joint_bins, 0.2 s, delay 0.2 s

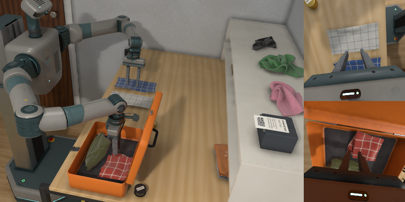R joints 100 57 -102 103 -86 85 -134, 592 -365 78, 0 0 -100, 0 -100 0, 28. L joints 91 50 -88 118 95 -83 -22, 534 203 91, 0 -17 -99, -100 0 0, 50. Torso joints 590. Base. Camera 871 -1343 1068, -11 81 -57, 98 18 6

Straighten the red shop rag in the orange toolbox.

125 127 127 127 126 125 128 56 128 128 128 128 128 128 128 99 128 128 128 128
